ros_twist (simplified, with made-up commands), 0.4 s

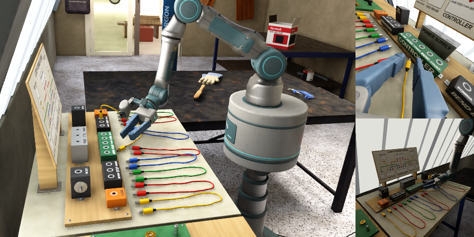R 628 131 54, 59 68 -43, 75 -66 0, 24. Base. Camera 630 1396 655, -15 -91 -38, -99 13 7

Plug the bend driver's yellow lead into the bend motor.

twist: {linear: {x: 0.009, y: 0.009, z: -0.021}, angular: {x: 0.00, y: 0.00, z: 0.00}}
gripper: {position: 0.024}
cmd_vel: {linear: {x: 0.000, y: 0.000}, angular: {z: 0.000}}
